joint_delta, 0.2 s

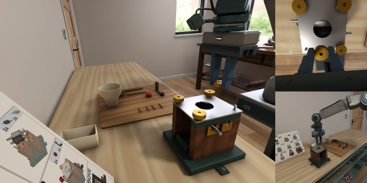R joints 35 26 61 99 -24 70 -149, 524 91 206, 0 0 -100, 2 -100 0, 27. Torso joints 490. Base. Camera 824 374 342, -25 -89 -39, -95 30 -6

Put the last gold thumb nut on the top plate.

R486518537519478492407491 B500500500
